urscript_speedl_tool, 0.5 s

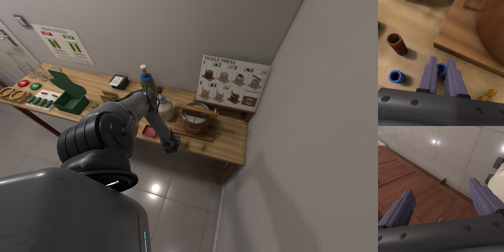R -144 954 -278, -64 77 -7, 76 64 11, 94. L -103 967 530, 1 70 71, 100 0 -1, 18. Base. Head 75 57. Camera 1772, 0 84 54, 100 0 0

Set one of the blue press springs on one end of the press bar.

speedl(in_tool([0.000, 0.000, 0.000, 0.00, 0.00, 0.00]), a=5) # right
rq_move(0) # right
speedl(in_tool([0.140, -0.002, -0.118, 0.00, 0.00, 0.00]), a=5) # left
rq_move(255) # left
set_base([0.000, 0.000, 0.000])
set_head([0.00, 0.00])
